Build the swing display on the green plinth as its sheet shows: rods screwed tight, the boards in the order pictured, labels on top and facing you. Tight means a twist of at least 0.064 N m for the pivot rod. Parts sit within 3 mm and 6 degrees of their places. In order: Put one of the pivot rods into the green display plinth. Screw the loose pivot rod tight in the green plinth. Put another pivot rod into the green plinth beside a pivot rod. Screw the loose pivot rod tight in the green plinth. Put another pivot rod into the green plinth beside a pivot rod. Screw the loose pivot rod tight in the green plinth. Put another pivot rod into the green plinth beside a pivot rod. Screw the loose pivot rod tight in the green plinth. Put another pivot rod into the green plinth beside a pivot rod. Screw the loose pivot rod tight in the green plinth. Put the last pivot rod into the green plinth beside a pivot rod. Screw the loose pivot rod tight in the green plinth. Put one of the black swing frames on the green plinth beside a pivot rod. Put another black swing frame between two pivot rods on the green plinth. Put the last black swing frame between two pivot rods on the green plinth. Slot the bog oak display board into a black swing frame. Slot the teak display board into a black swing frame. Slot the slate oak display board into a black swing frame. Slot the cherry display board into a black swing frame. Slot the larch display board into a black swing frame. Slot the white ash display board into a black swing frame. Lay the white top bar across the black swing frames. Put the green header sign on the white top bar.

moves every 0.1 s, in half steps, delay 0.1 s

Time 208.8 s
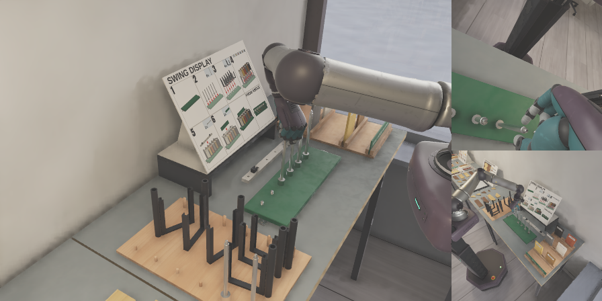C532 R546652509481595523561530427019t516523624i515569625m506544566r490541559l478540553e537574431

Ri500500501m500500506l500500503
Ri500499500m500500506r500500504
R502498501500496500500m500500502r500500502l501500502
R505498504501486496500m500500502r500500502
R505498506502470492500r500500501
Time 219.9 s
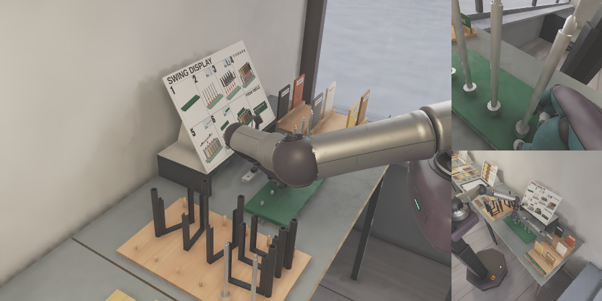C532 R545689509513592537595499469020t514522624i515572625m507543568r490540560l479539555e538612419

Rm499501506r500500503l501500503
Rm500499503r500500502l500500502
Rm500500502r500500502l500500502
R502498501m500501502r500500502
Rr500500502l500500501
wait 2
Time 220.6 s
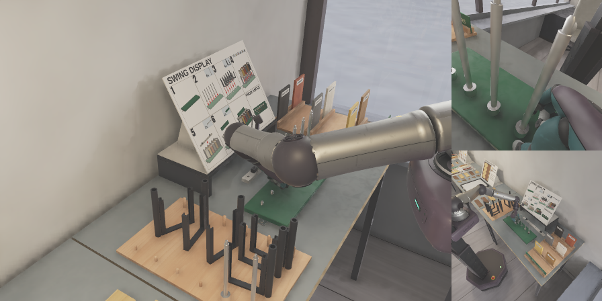C532 R545689509513592537595499469021t514522625i515572625m506544574r490541566l478539559e538612419

hold
R502500501
R504500501
hold
hold
R502500501
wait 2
R503484503
R503466503
R503432503
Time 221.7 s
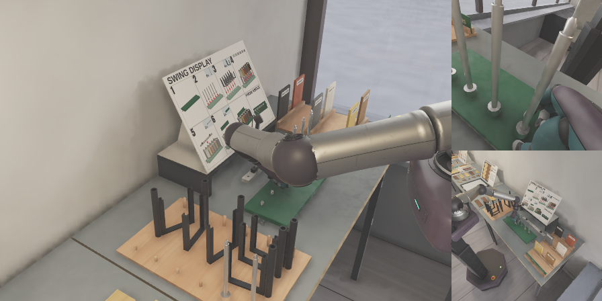C532 R546688510513592537595499469021t514522625i515572625m506544574r490541566l478539559e537611419

R501404502
R502378501e491438481
R502366501e493436481
R502358501e496430478
R500356500e496428484
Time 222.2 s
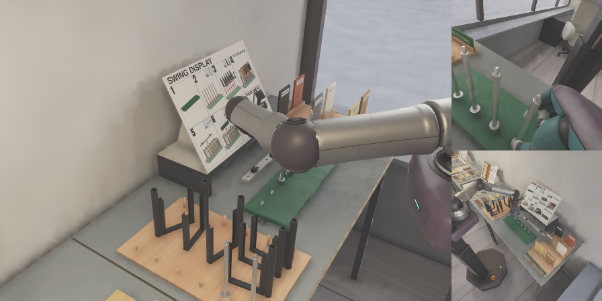C532 R545664510512592537595500469021t514522625i515572625m506544574r490541566l478539559e536599415

R501356498e500426487
R499360489e503428484
R487380459e508440461
R474406427500498500500t500505500i500495500e513456435
R465438408498492499500
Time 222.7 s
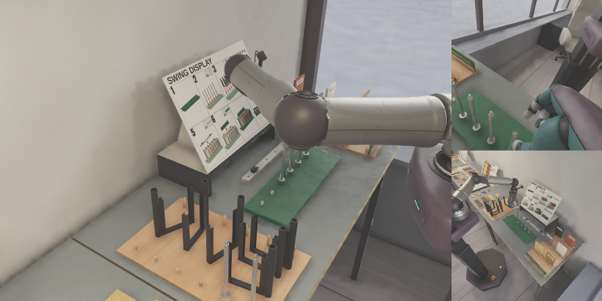C532 R543638505512592537595500469019t515523625i515571626m506544574r490541566l478539559e537585408

R467462407498484499500t500501500i500497500
R475478424494472498500t501507499i501494499m500500499
R484486441493462496500t500501500i500499500m500499500
R490492455492454493500t501507499i501494499m500500499r500500499
R492492458491452489500t500498500i499501500m500500501r500500501
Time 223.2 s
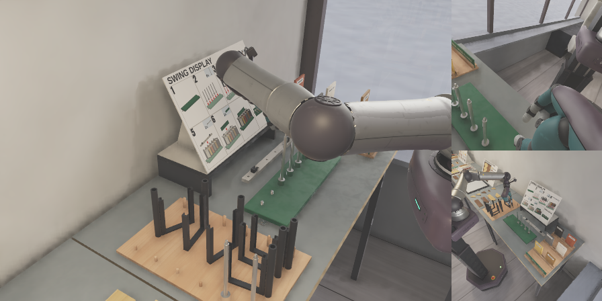C532 R538632489507593536599497488010t515529624i516565625m506543574r490541565l478539559e542580391

R492494456491452487500r500500501
R491492453494452484500e535502431
R491494453497454482500e538510430
R492494452497454482500
R492494452499454481500
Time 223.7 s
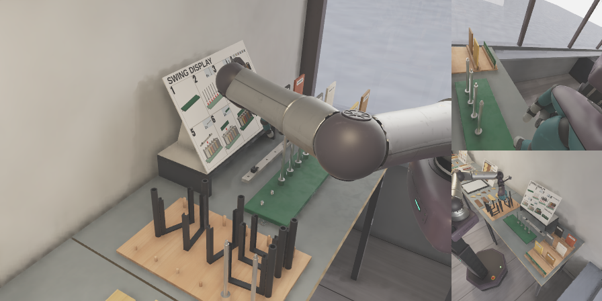C532 R535631480505594534597487522013t515527624i515566625m506544575r490541566l478539559e549580377

R491494447499454481500
R491496447501454482500
R489496445503454484500
R486496442503452484500
R483496437502452486500
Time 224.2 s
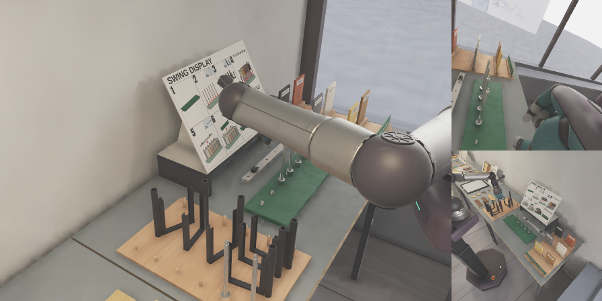C532 R533630468505593536582475552013t515527624i515566625m506544575r490541566l478539559e560580362

R481496432502452488500
R479496429501452490500
R478496427498452491500e577496444
R476496426496450493500
R474498427493452494500
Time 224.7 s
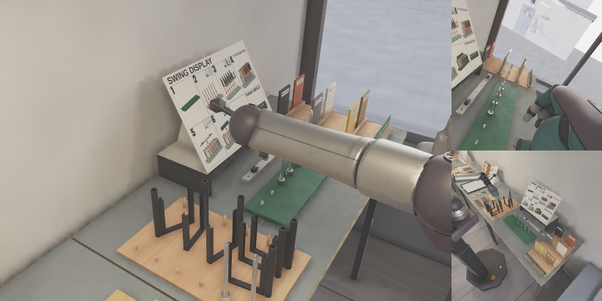C532 R527630454500593537557470576013t515527624i515566625m506544575r490541566l478539559e576579350

R473498431491452495500
R474498440489452495500
R478498449487452496500
R478498456485452495500
R478498460483452495500
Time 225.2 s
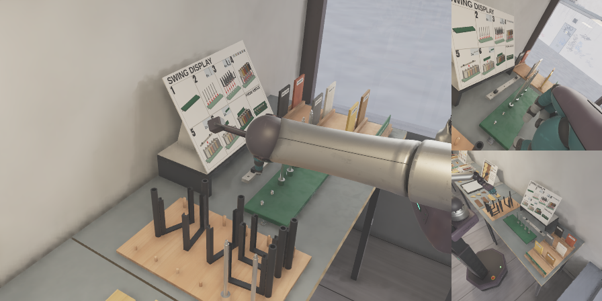C532 R522630441492596528527475593013t515527624i515566625m506544575r490541566l478539559e588571345

R478498462483454495500
R479498465483454493500
R477498464483454493500
R479500467484454491500
R479500467484454489500
